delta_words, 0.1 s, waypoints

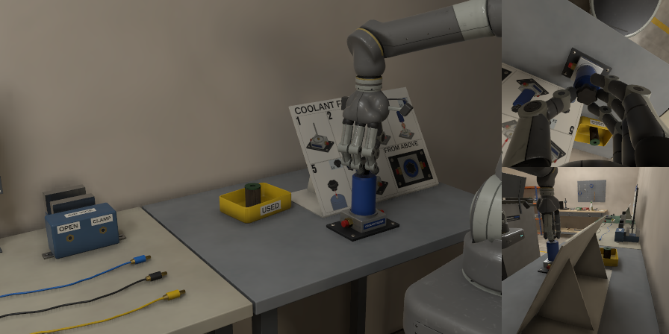R 260 440 1340, 0 100 1, -58 0 -82, 34, tips 0 -26 175, 30 16 176, 0 30 179, -30 16 176. Camera 607, -1 31 95, 100 3 0

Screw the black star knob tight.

R up 1 near 1 cw 24 close 14t500508498i500503501m500489498r500502501
